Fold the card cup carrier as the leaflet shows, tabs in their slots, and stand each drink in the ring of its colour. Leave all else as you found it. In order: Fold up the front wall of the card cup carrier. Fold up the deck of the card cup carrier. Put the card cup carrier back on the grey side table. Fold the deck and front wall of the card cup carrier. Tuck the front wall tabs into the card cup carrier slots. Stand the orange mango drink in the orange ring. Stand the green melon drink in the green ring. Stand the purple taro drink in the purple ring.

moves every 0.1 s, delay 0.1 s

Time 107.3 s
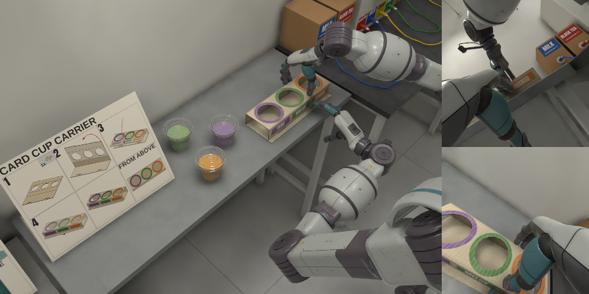C550 R572767550506600494430509571079t522508654i529608654m506608654e696747526 L594791528443556560539583460119t521514652i530370654m508371655e556794400

Ri501487500 L500502501m501494501
R502510498 L500502501m499494499
Ri500487500m500488499 L501502500m496493498e496498501
Rt499507499 L501501499m495494497
R502507498i500488499 L502500499m494495496
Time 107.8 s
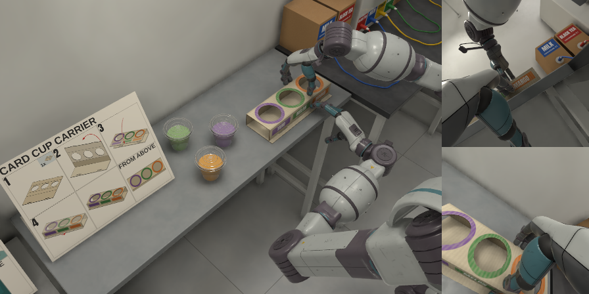C550 R572768550506600494430509570075t521508653i530604655m506604654e696747526 L595792527444557560539582459119t521514652i530370654m505368654e555794400

R501504499499500499500t500508499 L502500499m496497497
R500500500498500498500i500492500 L502499498m498498499
R499497501498500497500m500496499 L501499498m502500501
R499495501498500498500t500499501i500497500m500499500 L501499498m506502503
R499496500498500498500t500496501i500499500m500502500 Lm509505504
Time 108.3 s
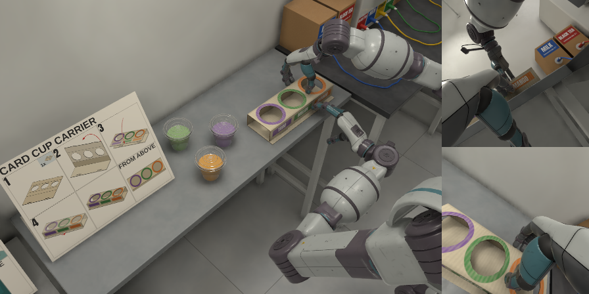C550 R572767550509599491430513570061t521515653i530597655m506597653e694746526 L597791526444557560539582458119t521514652i530370654m504369653e556795400

Rt500495501i500502500m500506501 Lm509507504
Ri500504500m500507501 Lm506505503
R500500501i500506500m500506501 Lm499500500
Ri500506500 Lm495496498
R500499501 L500500499m494495497
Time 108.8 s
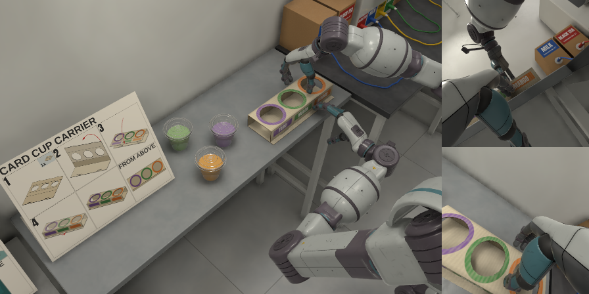C550 R572766550511599490430515570073t521510653i530604655m506605655e693745526 L597791526444557560539582458119t521514652i530370654m509372656e556795400

R502491504i500503500 L499496491499500499500
R506480509 L497490479498500498500
R521478509501500501500e519488505 L494483464497500497500e485500479
R541484504502500502500e542493502 L492478452496499496500e481499474
R557491501503500503500e561498497 L486472449494499495500e479497472
